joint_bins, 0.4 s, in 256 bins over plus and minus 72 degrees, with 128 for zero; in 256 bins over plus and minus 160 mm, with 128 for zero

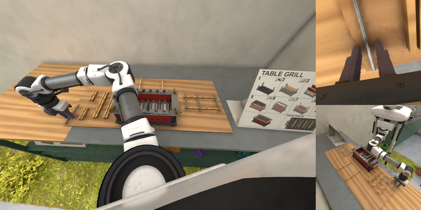R joints 2 98 -97 86 -81 84 -75, 676 376 24, 0 0 -100, -37 -93 0, 24. Torso joints 613. Base. Head -16 53. Camera 242 -21 536, 58 -17 -80, -28 -96 0

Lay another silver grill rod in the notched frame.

128 128 128 128 128 128 128 0 128 128 128 128 128 128
